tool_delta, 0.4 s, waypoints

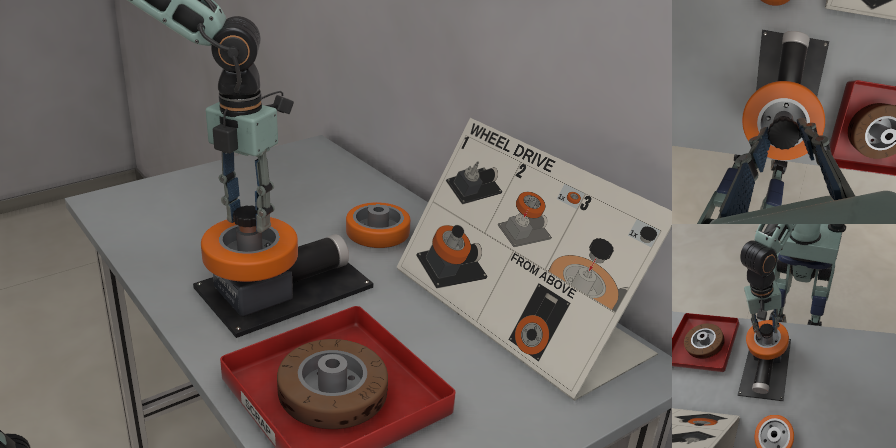R -141 610 1111, 1 100 1, 84 0 -55, 48. Base. Camera 779, 0 49 87, 100 0 0

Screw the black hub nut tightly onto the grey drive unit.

R500499500500500520490
